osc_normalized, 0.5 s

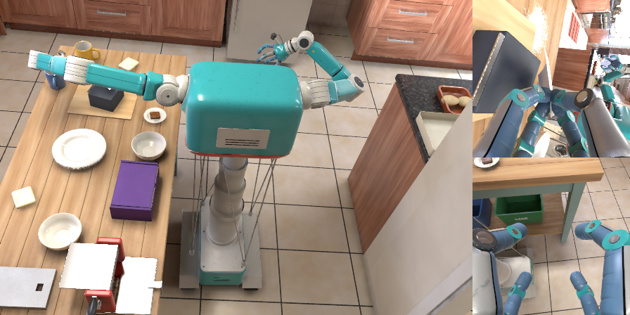R 391 -123 1100, 11 76 -65, 63 -55 -54, 69, tips 0 -42 123, 41 0 123, 0 41 123, -42 0 123. L 278 620 1075, 33 -82 -47, 77 -5 63, 0, tips 0 6 122, 8 0 123, 0 -7 122, -7 0 123. Base. Camera -1225 199 2329, 64 -11 -76, -4 -99 11

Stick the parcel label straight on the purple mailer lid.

[0.000, 0.000, 0.000, 0.000, 0.000, 0.000, -0.10, 0.000, 0.000, 0.000, 0.000, 0.000, 0.000, 0.000, 0.000, 0.000, 0.000, 0.000, 0.000, 0.393, -0.533, 0.002, 0.049, 0.006, -0.129, 1.00, 0.000, -0.010, -0.004, -0.017, 0.006, -0.006, 0.000, 0.012, -0.010, 0.017, 0.000, -0.007, 0.000, 0.000, 0.000]
